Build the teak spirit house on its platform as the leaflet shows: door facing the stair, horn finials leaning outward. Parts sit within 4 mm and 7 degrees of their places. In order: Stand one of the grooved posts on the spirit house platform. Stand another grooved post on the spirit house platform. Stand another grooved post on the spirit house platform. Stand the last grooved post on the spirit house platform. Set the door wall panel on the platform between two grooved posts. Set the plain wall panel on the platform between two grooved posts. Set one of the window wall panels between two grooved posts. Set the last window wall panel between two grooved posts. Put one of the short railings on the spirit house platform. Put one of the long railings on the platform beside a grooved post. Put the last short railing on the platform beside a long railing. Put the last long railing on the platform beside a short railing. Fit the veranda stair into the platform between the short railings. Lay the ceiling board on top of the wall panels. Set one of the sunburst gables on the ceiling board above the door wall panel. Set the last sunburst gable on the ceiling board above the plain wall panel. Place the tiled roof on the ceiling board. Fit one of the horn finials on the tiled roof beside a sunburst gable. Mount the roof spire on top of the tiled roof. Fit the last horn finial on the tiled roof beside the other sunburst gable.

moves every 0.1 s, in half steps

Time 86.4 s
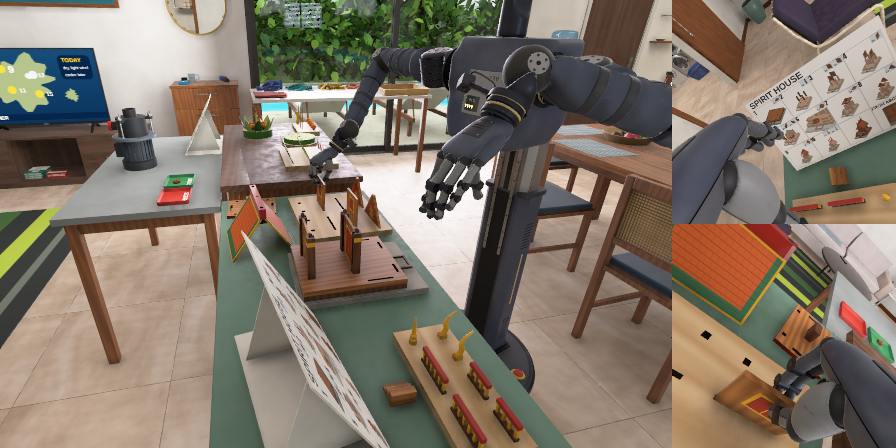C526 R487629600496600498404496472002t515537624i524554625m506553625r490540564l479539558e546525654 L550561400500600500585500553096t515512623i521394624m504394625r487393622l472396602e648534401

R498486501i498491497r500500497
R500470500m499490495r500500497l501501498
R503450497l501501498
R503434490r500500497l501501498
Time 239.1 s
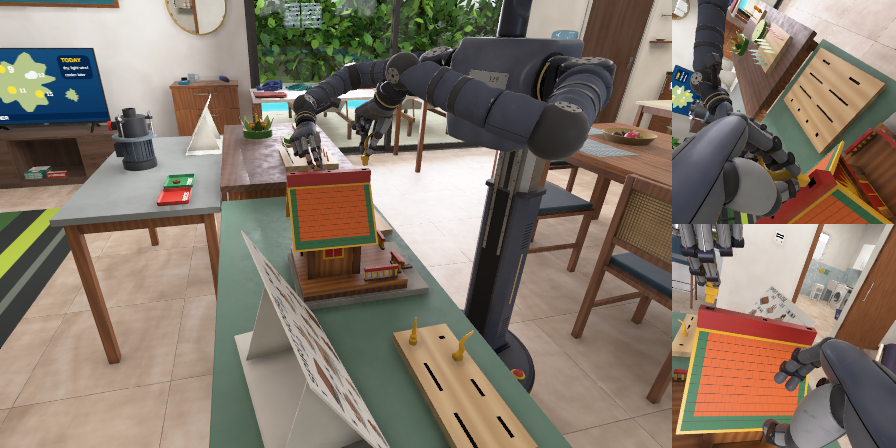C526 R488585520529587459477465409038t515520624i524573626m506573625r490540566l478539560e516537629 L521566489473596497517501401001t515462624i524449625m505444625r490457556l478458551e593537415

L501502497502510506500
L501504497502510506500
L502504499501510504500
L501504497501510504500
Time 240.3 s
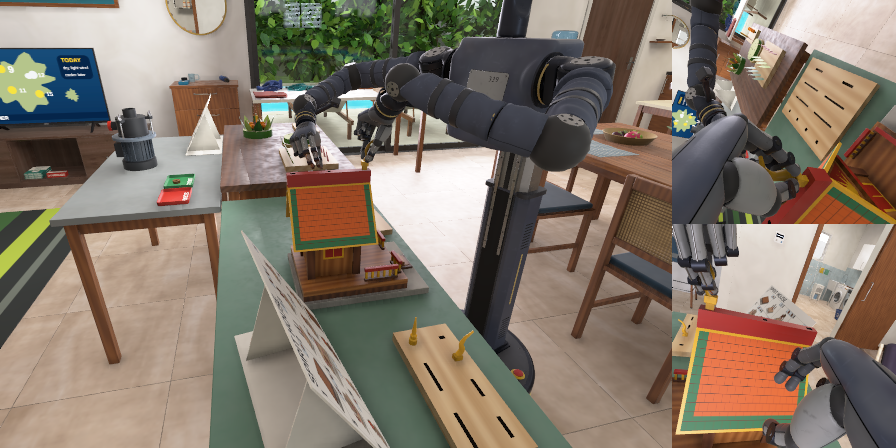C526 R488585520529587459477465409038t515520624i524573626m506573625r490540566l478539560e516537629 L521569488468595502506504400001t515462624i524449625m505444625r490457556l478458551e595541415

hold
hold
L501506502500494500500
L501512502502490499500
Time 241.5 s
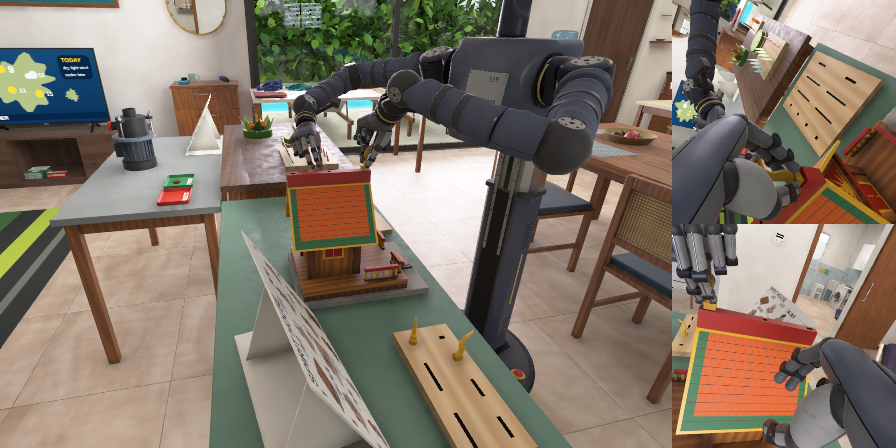C526 R488585520529587459477465409038t515520624i524573626m506573625r490540566l478539560e516537629 L521572488468595501511505401008t515466624i524445625m505440625r490457556l478458551e596543415

Lt500508500i500487500m501491500r500502506l500501503
Lm501494500r500501504l500501504
Lm501499500r500501503l500501503
L500496500r500500502l501503504
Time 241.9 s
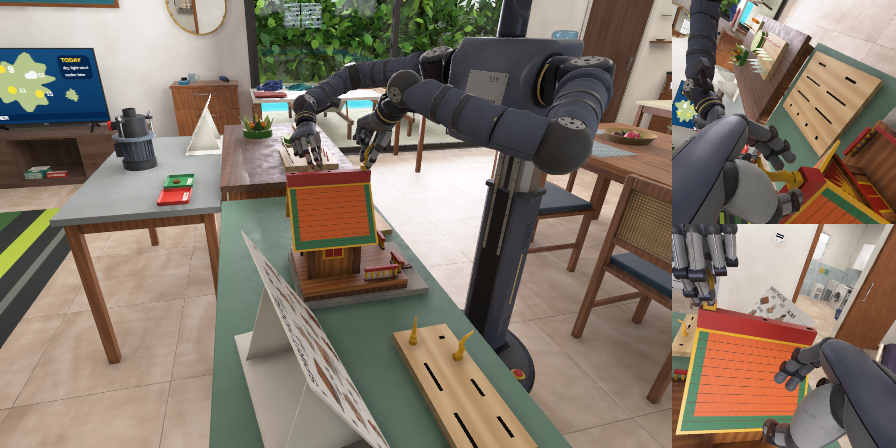C526 R488585520529587459477465409038t515520624i524573626m506573625r490540566l478539560e516537629 L521572488468595501511505401027t515474624i524432625m506432625r490459561l478460555e596543415

L500480500l501502503
L500458500r500500502l501500504
L500434500r500500502l500500502
L502420495t500502500i499498500m500498500r500500502e492452496
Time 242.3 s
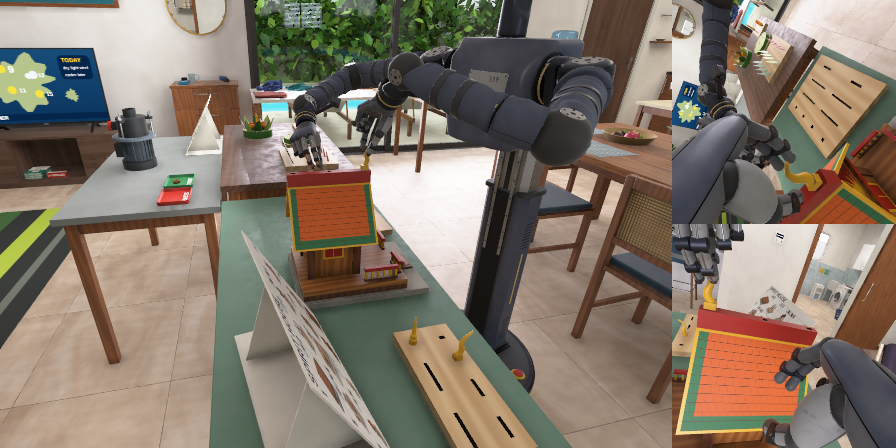C526 R488585520529587459477465409038t515520624i524573626m506573625r490540566l478539560e516537629 L521564488468595501511505401027t515474624i524432625m506432625r490459563l479461559e595539415

L513428465500494500500r500500502l500500501
L522448432499486498500
L529482410501476497500r500501501
L532510401500470496500
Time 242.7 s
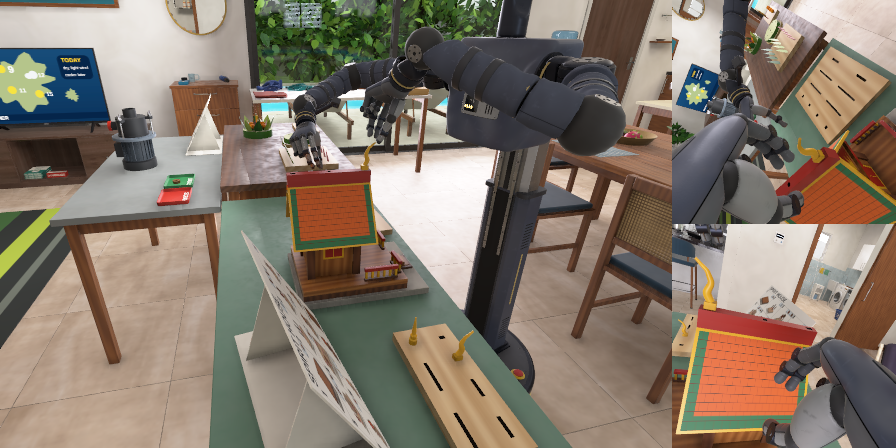C526 R488585520529587459477465409038t515520624i524573626m506573625r490540566l478539560e516537629 L526554473469595497524505403031t515476624i523430625m506430626r490460566l479461560e603533409

L532532401502468495500
L530540403500470496500
L528548409500470496500e583510478
L527554411500470496500e579508483
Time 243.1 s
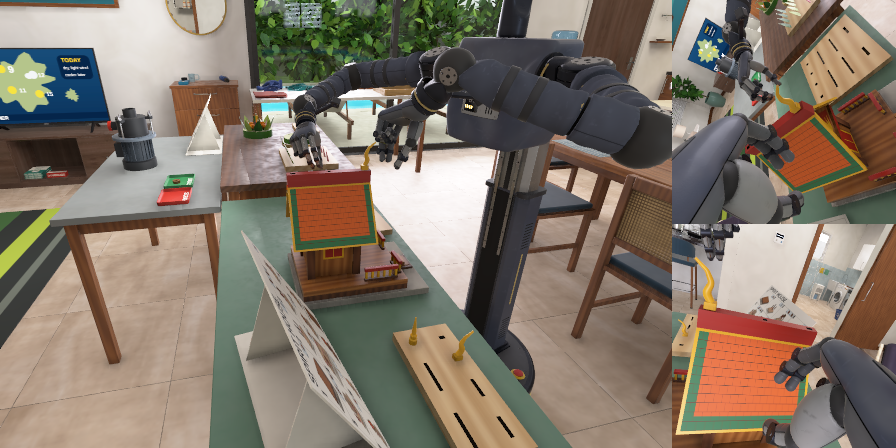C526 R488585520529587459477465409038t515520624i524573626m506573625r490540566l478539560e516538629 L532562453474596491545504411031t515476624i523430625m506430626r490460566l479461560e621536403

L527562413500470496500
L527566417500470496500
L525570423499470496500
L522576426499472496500
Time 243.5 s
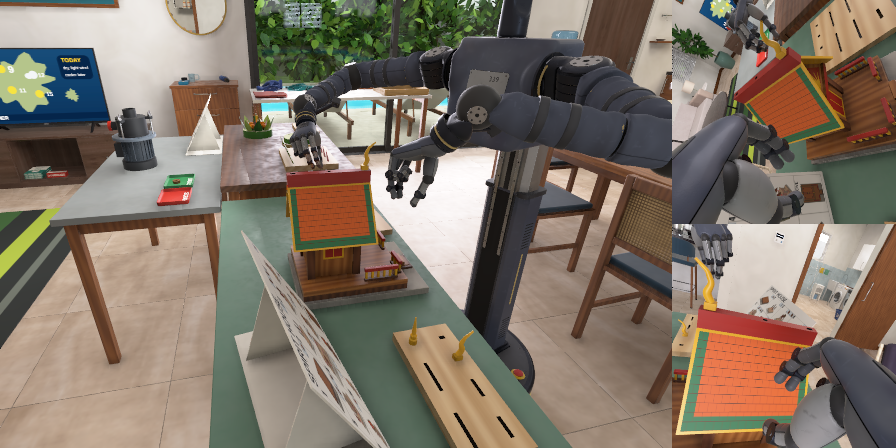C526 R488584520529587459477465409038t515520624i524573626m506573625r490540566l478539560e516537629 L538577435479597486564503423031t515476624i523430625m506430626r490460566l479461560e635539402

L520582433501474497500
L519586437501474497500
L517590442499474496500
L515594448499476496500e521516505
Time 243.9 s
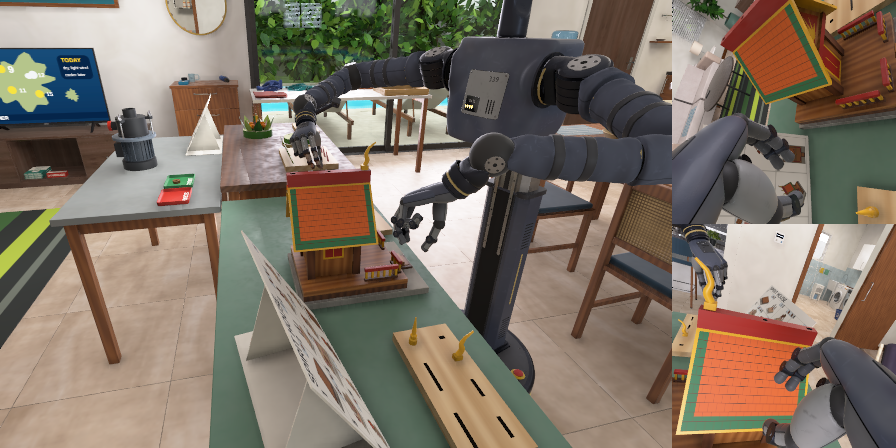C526 R488584520529587459477465409038t515520624i524573626m506573625r490540566l478539560e516537629 L542596422485597483577501437031t515476624i523430625m506430626r490460566l479461560e644543402

L512600457499478498500e515518505
L511602466499478498500
L508600476499484498500
L505592483500490500500
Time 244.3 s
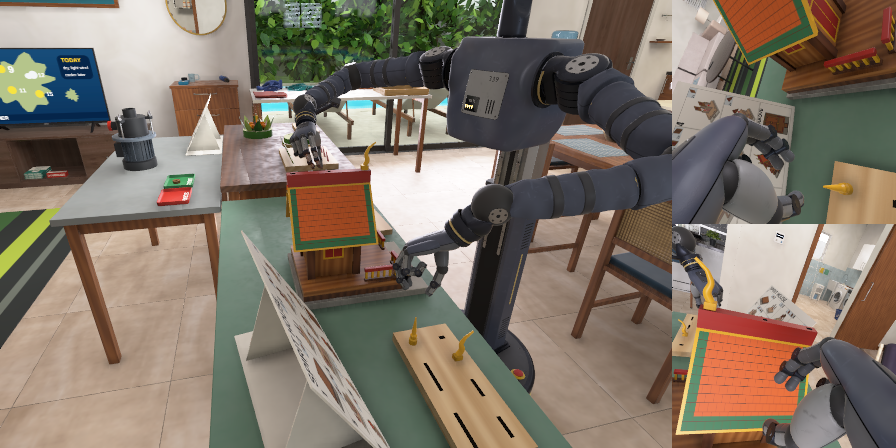C526 R488585520529587459477465409038t515520624i524573626m506573625r490540566l478539560e516537629 L544617415489598482585500448031t515476624i523430625m506430626r490460566l479461560e645548404

L501574491500494500500
L501554497
L502528499
L501510502
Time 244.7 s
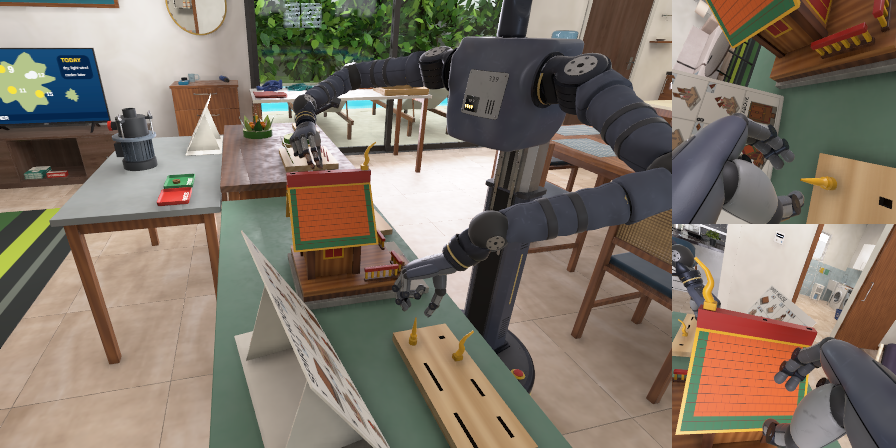C526 R488585520529587459477465409038t515520624i524573626m506573625r490540566l478539560e516537629 L544627414489598482586500449031t515476624i523430625m506430626r490460566l479461560e644553405

hold
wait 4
L499498498
hold
hold
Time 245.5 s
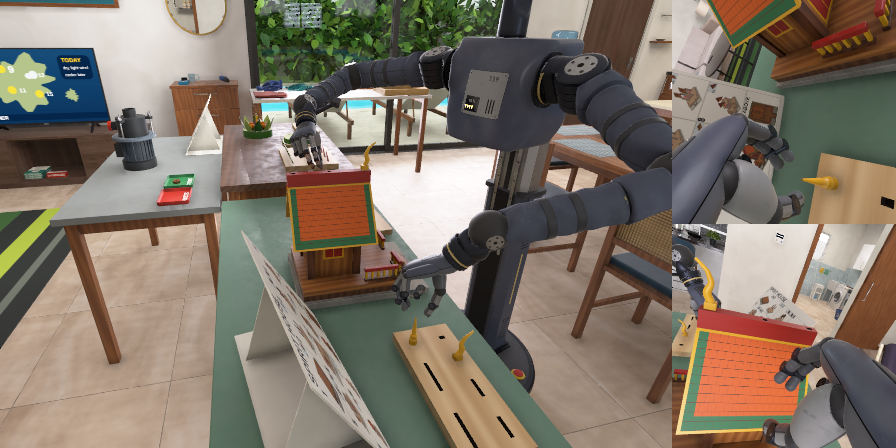C526 R488585520529587459477465409038t515520624i524573626m506573625r490540566l478539560e516537629 L544627414489598482586500449031t515476624i523430625m506430626r490460566l479461560e643553405

hold
L501518502
L501538502
L503556501
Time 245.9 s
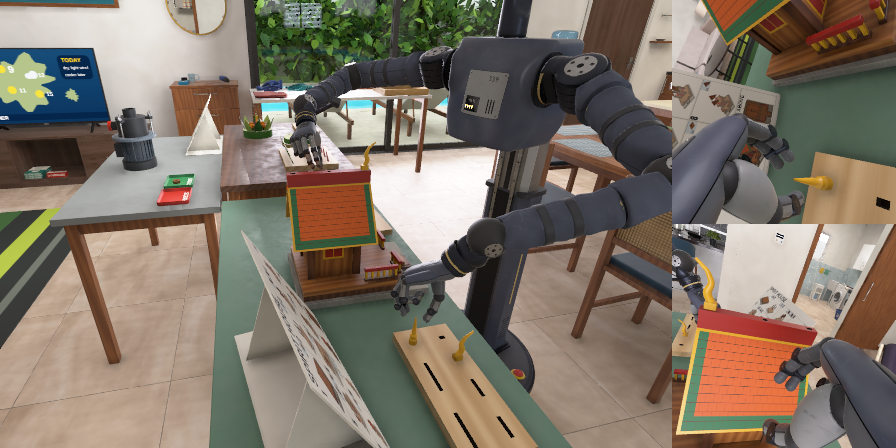C526 R488585520529587459477465409038t515520624i524573626m506573625r490540566l478539560e516537629 L544631414489598482586500449031t515476624i523430625m506430626r490460566l479461560e643555406

L502562499500498500500
L500558500
L500546500e486516507
L500534500
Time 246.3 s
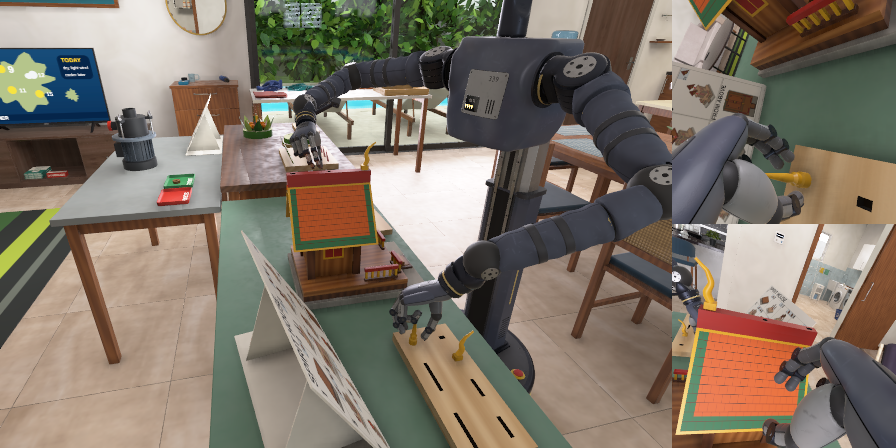C526 R488584520529587459477465409038t515520624i524573626m506573625r490540566l478539560e516537629 L544643414489598482586500450031t515476624i523430625m506430626r490460566l479461560e640560408

L500524500
L501514502
hold
hold
Lt500496500i500504500m500505500
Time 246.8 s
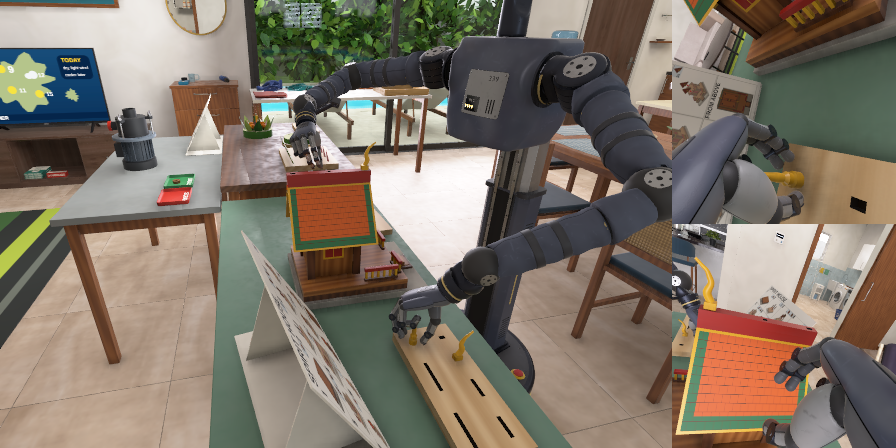C526 R488585520529587459477465409038t515520624i524573626m506573625r490540566l478539560e516537629 L544646414489598482586500450031t515476624i523430625m506430626r490460566l479461560e639561409

hold
Lt500496500i500504500m500506500
Lt500496500i500504500m500506500
Li500504500m500506500
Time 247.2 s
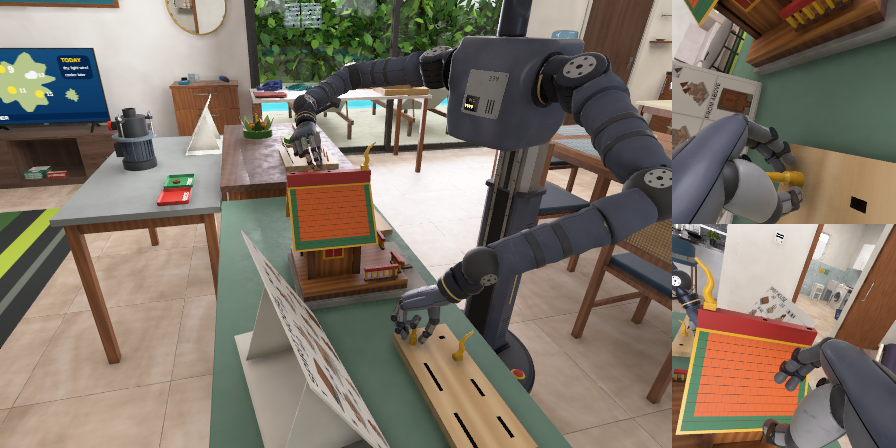C526 R488585520529587459477465409038t515520624i524573626m506573625r490540566l478539560e516537629 L544646414489598482586500450019t515471624i523435625m506437626r490460566l479461560e639561409

Lt500497500i500504500m500506500
Lt500497500i500505500m500506500
Lt500496500i500505500m500506500
Lt500496500i500505500m500506499
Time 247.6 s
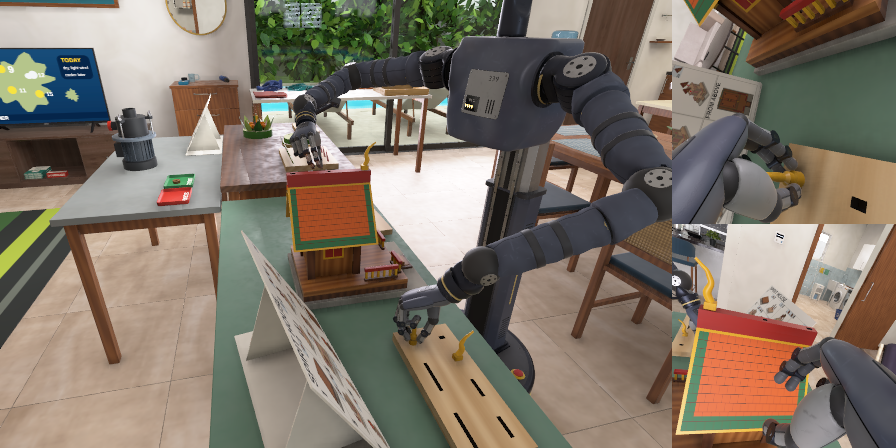C526 R488585520529587459477465409038t515520624i524573626m506573625r490540566l478539560e516537629 L544646414489598482586500450011t515468624i523441625m506444626r490460566l479461560e639561409

Lt500501500i500505500m500501499
Li500505500
Lt500495499i500501499m500503499
Lt501488497i500502498m500505498r500499498l500500498
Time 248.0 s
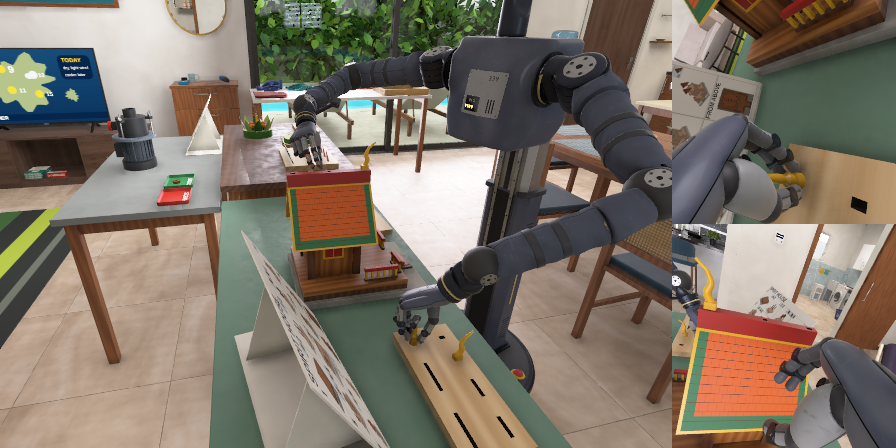C526 R488585520529587459477465409038t515520624i524573626m506573625r490540566l478539560e516537629 L544646414489598482586500450009t515469625i524444626m507445625r490460566l479461560e639561409

Lr500500497l501500497
Lt501489497i499503499m499506498
L500488500t501489497m499507497r500500497l501499497
L500472500i499504499r500500497
